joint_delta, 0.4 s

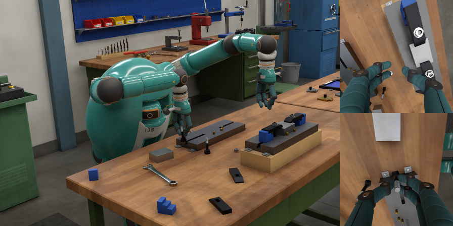R joints 119 64 -75 124 107 -80 -85, 385 -75 80, -6 13 -99, -99 15 8, 0, tips 0 -9 146, 12 11 147, -12 4 145. L joints 139 43 -103 51 -59 94 8, 639 136 186, 0 0 -100, 91 -42 0, 22, tips 0 20 145, 12 -19 147, -12 -19 147. Torso joints 383. Base. Camera 1550 -1306 665, -68 68 -28, 71 70 -5

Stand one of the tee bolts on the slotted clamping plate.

R473489488509465520506500t500504499i500494498m500500501 L500501500501500500500501t500500500i500500500m500500500 B500500500
